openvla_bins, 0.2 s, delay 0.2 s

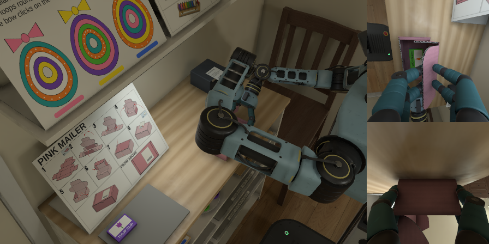R 200 7 1402, -46 89 -2, 82 42 -39, 101, tips 19 -60 132, 19 57 133, -19 58 133, -19 -62 131. L 139 -54 1259, -17 59 79, -81 -54 23, 4, tips 18 16 129, 19 -4 130, -19 -4 130, -19 15 129. Base. Camera 1066, -1 -68 -73

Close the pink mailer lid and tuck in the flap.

128 128 128 128 128 128 198 128 128 128 128 128 128 128 128 128 128 128 128 128 120 119 123 134 123 85 128 130 128 128 123 129 128 122 129 128 129 128 128 128 128
